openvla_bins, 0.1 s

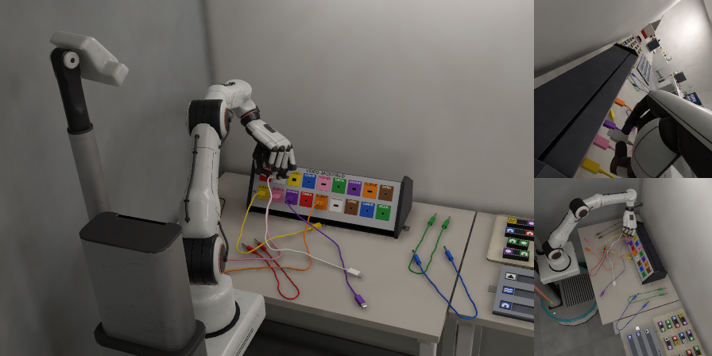R 18 6 2087, -6 97 22, 91 15 -40, 5, tips 26 48 154, 25 85 155, 9 64 88, -14 62 79, -31 60 72. Base. Camera 1178, -7 -87 -50

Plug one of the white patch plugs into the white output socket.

129 128 128 128 128 128 0 128 128 128 128 128 128 128 128 128 128 128 128 128 128 128 128 128 128
